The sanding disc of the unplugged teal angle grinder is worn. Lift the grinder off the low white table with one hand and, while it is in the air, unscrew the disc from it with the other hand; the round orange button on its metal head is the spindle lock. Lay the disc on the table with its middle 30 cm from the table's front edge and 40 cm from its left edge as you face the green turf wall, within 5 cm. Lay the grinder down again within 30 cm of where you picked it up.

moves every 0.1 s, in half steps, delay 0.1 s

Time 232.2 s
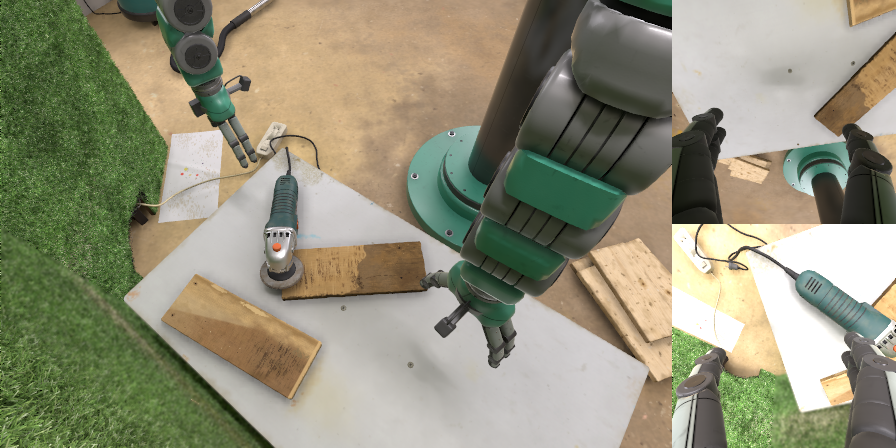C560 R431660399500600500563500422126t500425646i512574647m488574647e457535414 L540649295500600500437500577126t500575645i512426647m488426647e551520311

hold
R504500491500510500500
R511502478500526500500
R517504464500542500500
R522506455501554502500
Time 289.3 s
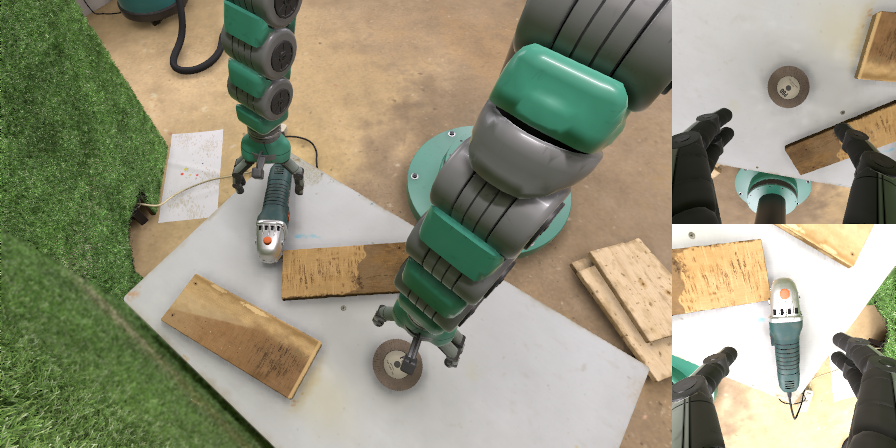C560 R455666371487599491401487504106t500438646i512561646m488561646e480538394 L524667291500600500410500544114t500566646i512436647m488435647e543540310

done
